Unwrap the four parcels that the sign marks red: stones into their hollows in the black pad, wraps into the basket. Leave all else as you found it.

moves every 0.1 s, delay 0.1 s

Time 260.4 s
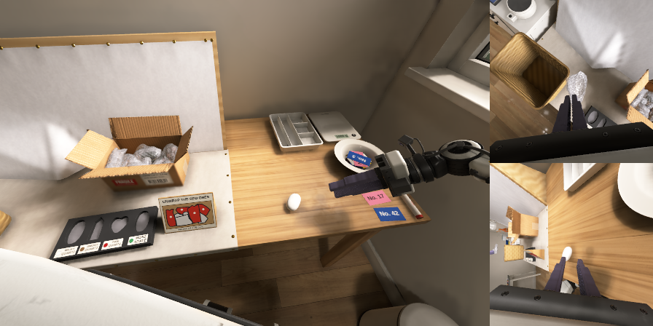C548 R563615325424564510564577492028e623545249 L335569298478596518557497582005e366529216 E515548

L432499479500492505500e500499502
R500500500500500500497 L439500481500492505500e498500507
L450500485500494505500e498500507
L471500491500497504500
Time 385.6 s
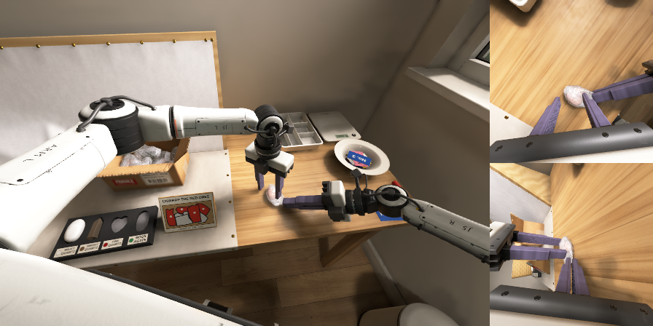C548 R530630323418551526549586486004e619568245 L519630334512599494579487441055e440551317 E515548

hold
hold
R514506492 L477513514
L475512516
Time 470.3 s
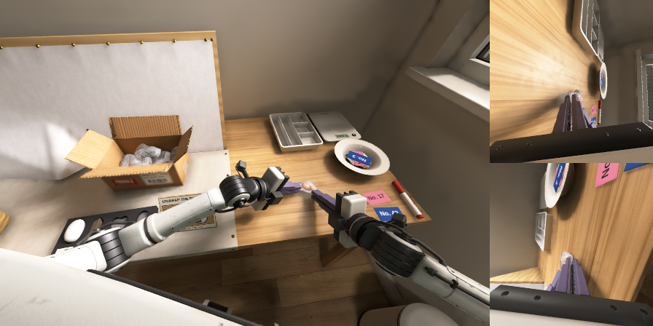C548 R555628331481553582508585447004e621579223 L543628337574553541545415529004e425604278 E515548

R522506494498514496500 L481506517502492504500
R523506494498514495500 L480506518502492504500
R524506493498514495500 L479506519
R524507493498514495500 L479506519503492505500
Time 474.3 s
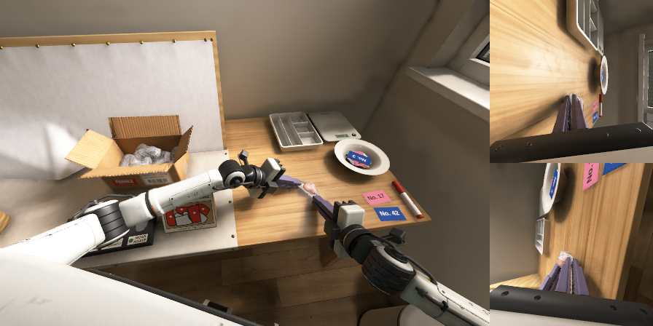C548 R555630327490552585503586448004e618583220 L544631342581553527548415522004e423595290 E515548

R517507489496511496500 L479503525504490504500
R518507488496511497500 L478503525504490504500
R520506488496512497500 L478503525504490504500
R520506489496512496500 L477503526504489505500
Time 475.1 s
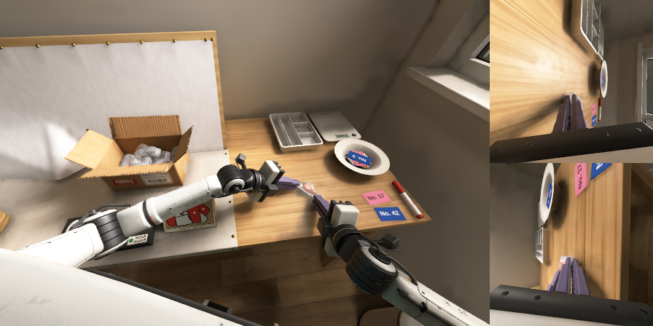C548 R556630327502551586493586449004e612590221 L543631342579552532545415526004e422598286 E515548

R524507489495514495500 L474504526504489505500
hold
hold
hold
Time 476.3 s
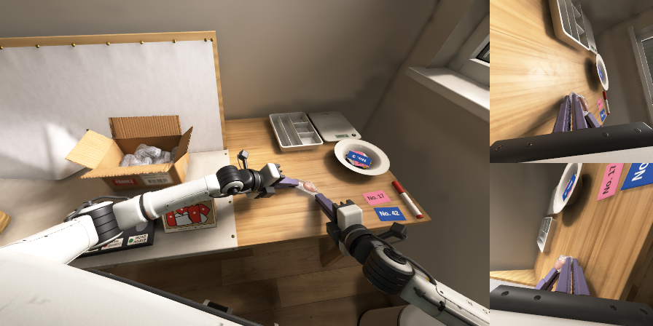C548 R558630329488548587526586456004e619582220 L542630342579552533555416499005e420594289 E515548

R520504499501486485500 L484503515513505510500
R520504499500485485500 L485504513513505510500
R519504500501485485500 L486504512513506509500
R518503501501485486500 L487503511513506509500
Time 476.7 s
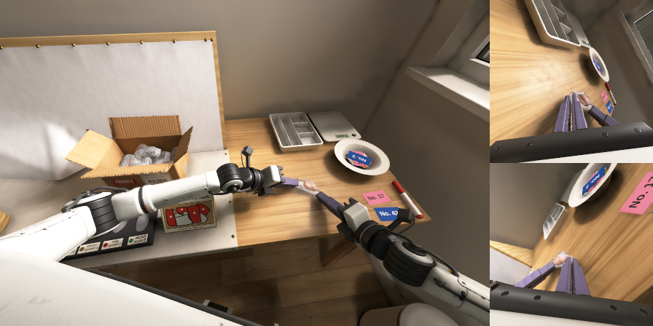C548 R559630331473547584552581472004e624574220 L542630342579553532560423478005e419591293 E515548

R517503502501484486500 L488503510512507509500
R517502502501484485500 L489504508512507509500
R516502503502484486500 L490504507512507509500
R515502504502483486500 L490502506512508509500
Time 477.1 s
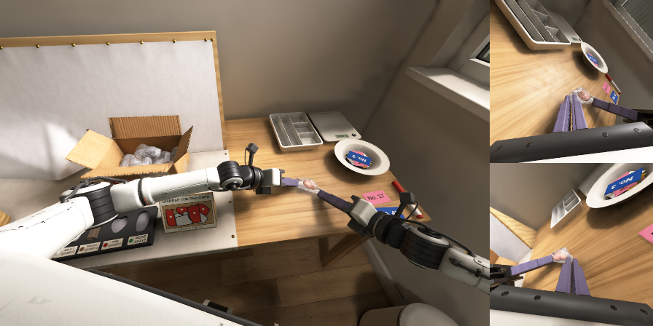C548 R561630332458550576570571492004e627564225 L542630342579554530561433458005e418586296 E515548

R515501504501484487500 L491503505511508508500
R515501502500492491500 L491503505507504506500
R513501500500499495500 L491503506
hold
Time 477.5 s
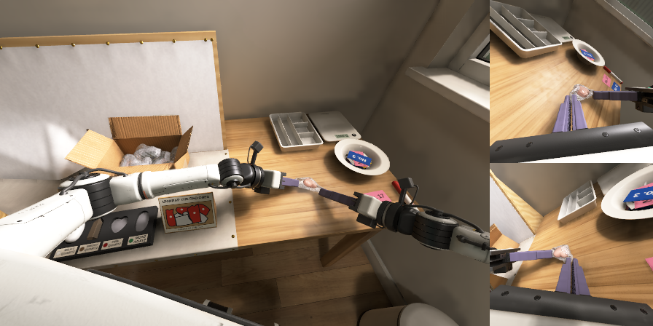C548 R562630333449553568578562509004e628552234 L542630342578555528560443444005e418583299 E515548

hold
R512502500502500494500 L490504506505501504500
R513502500504498491500 L489503507508504506500e495490506
R514501500505498490500 L489503508510505506500e495488507
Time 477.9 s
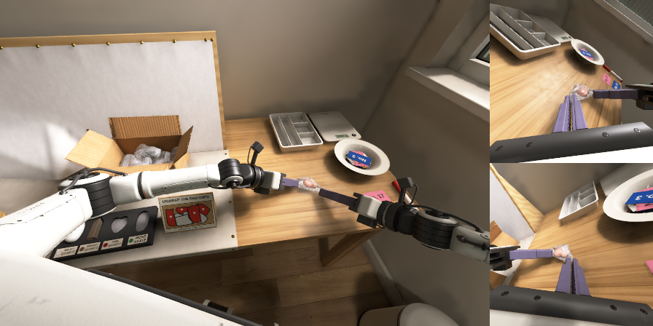C548 R562630333449554568580559513004e628552235 L542630342579555528559446440005e418583300 E515548

R514501500505498489500 L489504508510505506500e495490505
R514502500505498489500 L488504508510505506500e495492504
R514502500506498489500 L487504509510504507500
R515501500506499490500 L487504509510504507500
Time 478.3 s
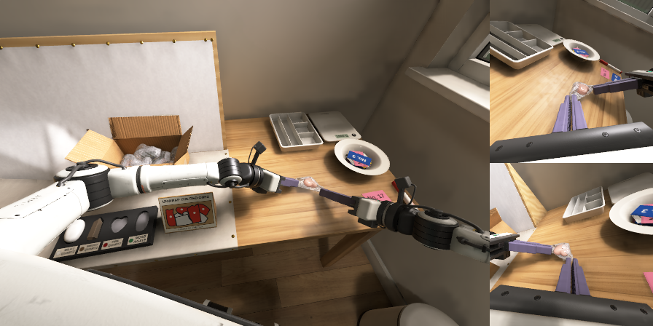C548 R562630334451554568585547524004e629551234 L542629343579555527554458428005e418579302 E515548

R515501500505499490500 L487504509510504507500
R515502499505498489500 L486504509510504507500
R515502500505498489500 L486504510510504507500
R516502499505499489500 L486504510510504507500
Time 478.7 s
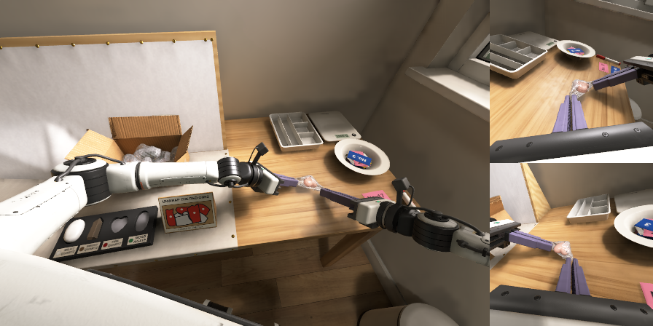C548 R562630334452553570588535534004e629552234 L541629343579555527549471418005e417576304 E515548

R516502499505499490500 L486504511509504506500
R516502499503501493500 L487505510506501505500
L488504509
hold
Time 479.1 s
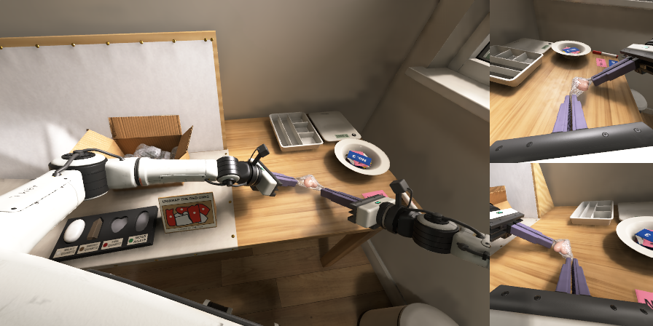C548 R563629334453553571588525539004e629553233 L541629343579555527544480412005e417573305 E515548

hold
R515502501504498493500 L488504509506501505500
R517502502509492489500 L488504509511505507500
R517502502510490489500 L489503510512506507500
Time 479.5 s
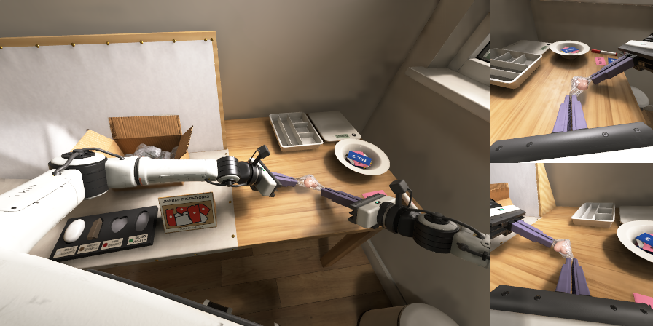C548 R563629334452552571587519545004e629553233 L540629343579555527540486410004e417573305 E515548

R517501502511490489500 L489503509512506507500
R516501503511490488500 L489504508512506507500
R516501502511490488500 L489504508513506506500
R515501502511489489500 L490503508513507506500
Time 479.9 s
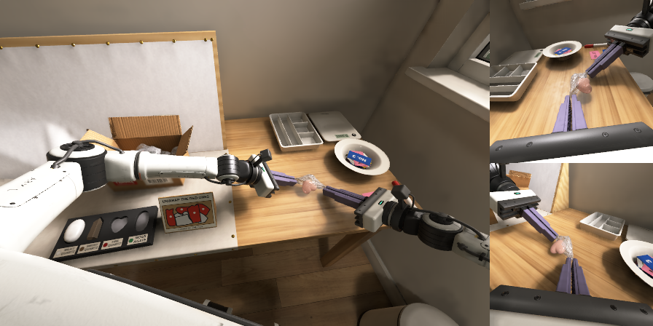C548 R565629335445548569578498563004e628559229 L540629344579556527529504404004e418569308 E515548

R514501502511489489500 L491502507512507506500
R514501503511489489500 L491503507512506507500
R514501503511489489500 L491503507512506506500e500488505
R514501502510489489500 L492503507512507506500e500487505
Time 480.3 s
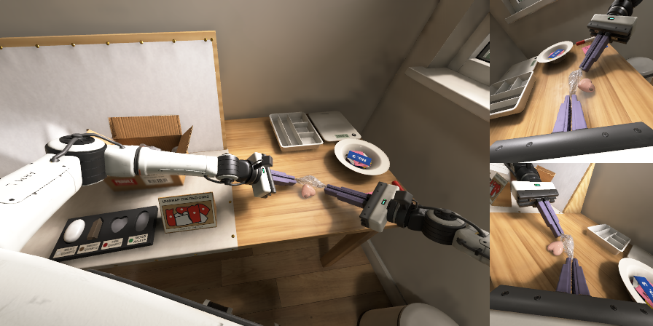C548 R567629336438544565562477575004e627564228 L540629344579556526516523404004e418566309 E515548

R514501502510489489500 L492502507512507506500
R514502502511489489500 L491502506512507506500
R513502502510489489500 L491503506511506506500
R513501502506494493500 L491503507507503505500
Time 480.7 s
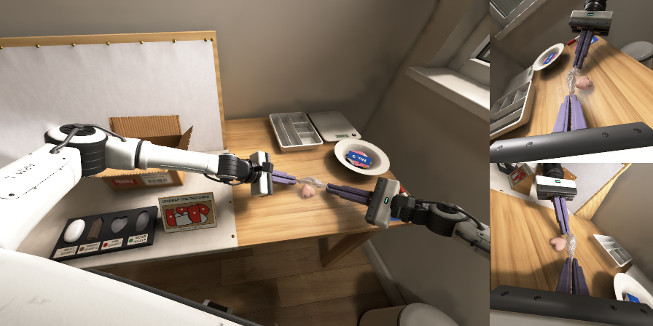C548 R568630337432543559543457580004e625567230 L540629344579556525501539408004e420562311 E515548

L491503506503500503500
hold
L490503506
R510500500 L491502507
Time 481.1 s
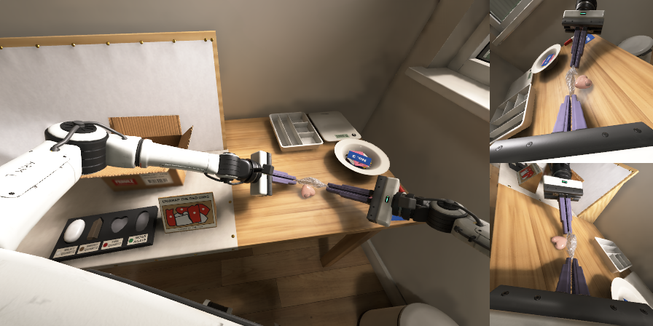C548 R568629338430543558538454580004e624568232 L540629344579556525498543410004e420560312 E515548

R506495504 L492496509
R500489508 L494490510
R495485510500501498500 L496487510
R492485509 L499486509
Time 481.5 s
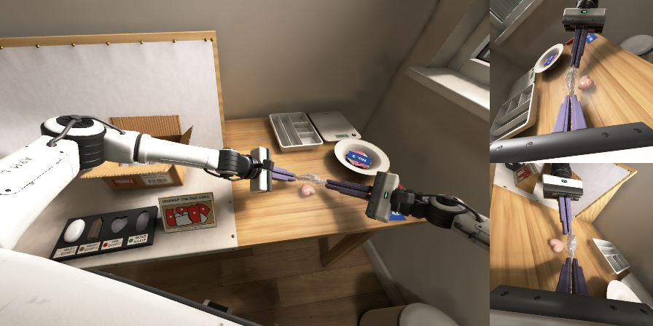C548 R567626340432544559538453580004e624567233 L540626347578557526499543410004e420558313 E515548

R489484509 L502485507
R487486509501500500526 L504485505
R489491506 L504491502
R494497502500499500500 L503497500
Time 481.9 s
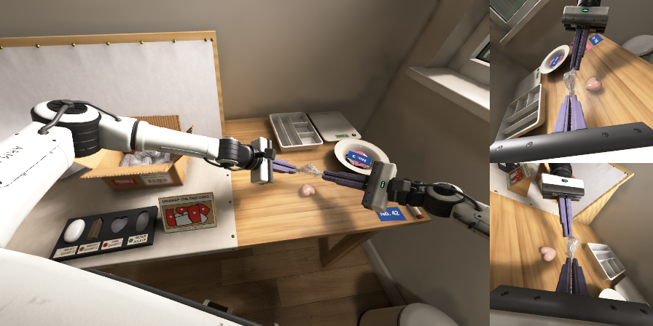C548 R563620344433544560539452579004e625563235 L540620350577557527500543410004e421551314 E515548

hold
hold
hold
hold
